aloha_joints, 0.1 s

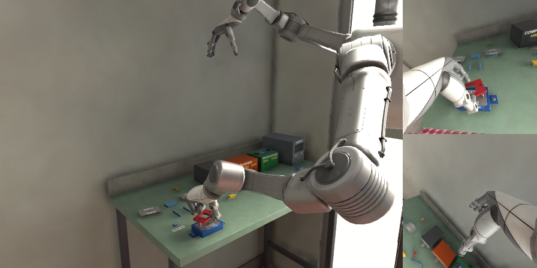R joints 102 39 -56 86 -109 99 -115, 619 11 563, 0 0 -100, 100 0 0, 104, tips 9 -10 133, 25 112 135, 7 113 135, -11 113 131. L joints -13 60 -25 118 25 -34 56, 462 380 48, 6 -33 -94, -100 -7 -4, 22, tips 15 -24 123, 18 -76 124, 7 -49 68, -11 -46 60. Torso joints 853. Camera -36 1087 522, 57 -79 -23, -82 -58 -2
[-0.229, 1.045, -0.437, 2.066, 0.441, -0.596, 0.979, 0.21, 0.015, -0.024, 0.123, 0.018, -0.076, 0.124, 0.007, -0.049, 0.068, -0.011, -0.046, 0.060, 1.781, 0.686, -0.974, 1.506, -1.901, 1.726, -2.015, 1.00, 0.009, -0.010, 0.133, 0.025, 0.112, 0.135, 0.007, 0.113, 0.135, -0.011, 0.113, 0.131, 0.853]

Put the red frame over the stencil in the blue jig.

[-0.143, 1.213, -0.582, 2.034, 0.650, -0.396, 0.804, 0.06, 0.016, -0.033, 0.120, 0.019, -0.066, 0.121, 0.007, -0.048, 0.068, -0.011, -0.045, 0.061, 1.781, 0.688, -0.974, 1.507, -1.900, 1.726, -2.016, 1.00, 0.009, -0.010, 0.133, 0.025, 0.112, 0.135, 0.007, 0.113, 0.135, -0.011, 0.113, 0.131, 0.853]
